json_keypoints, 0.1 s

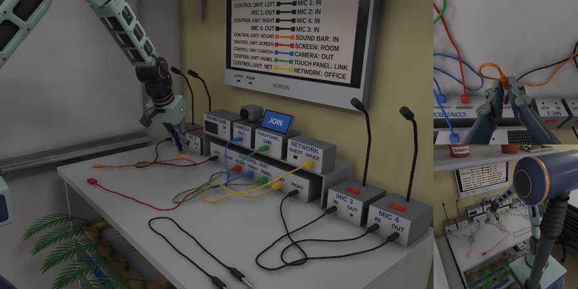R 612 61 928, 42 16 -90, -40 92 -2, 11. Base. Camera -6 -883 1309, 59 74 -32, 78 -62 0
{"arm": {"points": [561.5, 42.6, 1035.7, 617.6, 47.4, 928.6, 605.4, 75.5, 927.9]}, "base": [0.0, 0.0, 0.000]}

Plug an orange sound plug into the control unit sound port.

{"arm": {"points": [587.4, 44.6, 1035.8, 649.3, 43.5, 932.6, 645.3, 63.1, 931.9]}, "base": [0.0, -0.2, 0.000]}
